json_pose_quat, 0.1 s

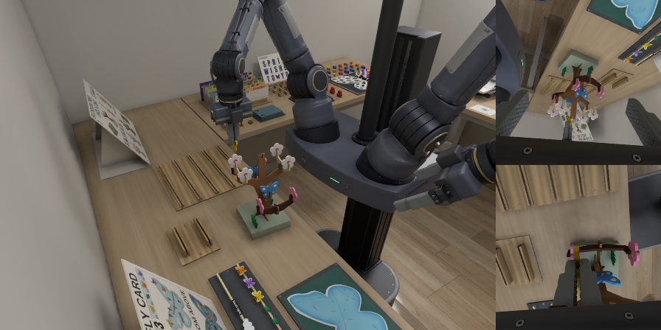R 397 -157 243, 0 0 -100, -98 18 0, 3. L 282 328 314, 18 -66 -73, 97 26 0, 110. Base. Camera 816 547 731, -45 -68 -58, -82 57 -4
{"right": {"position": [0.397, -0.157, 0.243], "rotation": [0.000, 0.642, -0.767, 0.003], "gripper": 0.003}, "left": {"position": [0.282, 0.328, 0.314], "rotation": [0.291, 0.565, 0.739, -0.224], "gripper": 0.110}, "base": [0.000, 0.000, 0.000]}

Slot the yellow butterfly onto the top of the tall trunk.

{"right": {"position": [0.391, -0.110, 0.271], "rotation": [0.001, 0.638, -0.770, 0.003], "gripper": 0.000}, "left": {"position": [0.283, 0.328, 0.314]}}
